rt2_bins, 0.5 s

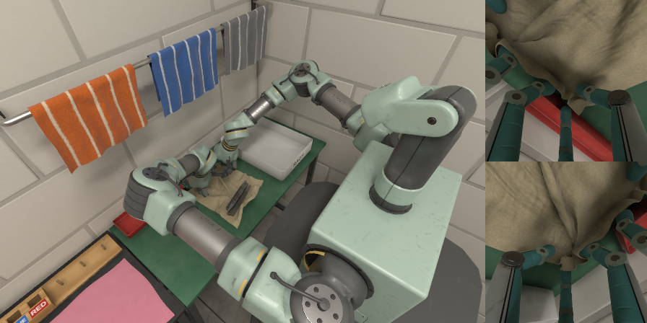R 598 -135 845, 37 9 -93, 88 29 38, 39, tips 0 -27 146, 24 14 147, -24 14 147. L 598 -7 844, 37 -8 -92, -89 25 -38, 39, tips 0 26 146, 24 -14 147, -24 -15 147. Base. Camera 49 362 1625, 45 -53 -72, -78 -62 -3

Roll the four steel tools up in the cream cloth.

0 128 120 128 128 128 128 182 128 127 128 128 128 128 128 128 128 128 136 128 128 128 128 177 128 129 128 128 128 128 128 128 128 128 128 128
